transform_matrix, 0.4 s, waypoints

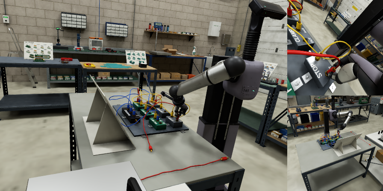R 80 -377 76, -15 -10 -98, -50 86 -1, 2, tips 12 30 104, 14 50 105, 6 38 53, -8 36 47. Base. Camera 1104 -745 503, -95 15 -29, 13 99 8
matrix: -0.850 -0.504 -0.153 0.080 -0.494 0.864 -0.099 -0.377 0.182 -0.009 -0.983 0.076; gripper: 0.002; thumb: 0.012 0.030 0.104; index: 0.014 0.050 0.105; middle: 0.006 0.038 0.053; ring: -0.008 0.036 0.047
base: 0.000 0.000 0.000

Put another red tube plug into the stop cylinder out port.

matrix: -0.850 -0.505 -0.149 0.080 -0.495 0.863 -0.097 -0.377 0.178 -0.009 -0.984 0.081; gripper: 0.008; thumb: 0.012 0.025 0.104; index: 0.014 0.054 0.105; ring: -0.008 0.037 0.047
